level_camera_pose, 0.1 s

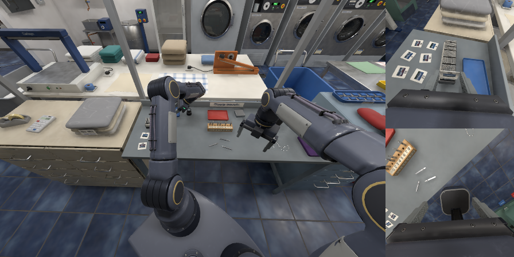R 257 465 319, 0 100 0, 77 0 -64, 110. L -134 569 621, -73 68 -7, -11 -1 99, 49. Camera 679, 0 77 64, 100 0 0
R564616330500600500577500436110 L467642405427568493489499599049

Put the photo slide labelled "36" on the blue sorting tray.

L464639407438578493488500599047
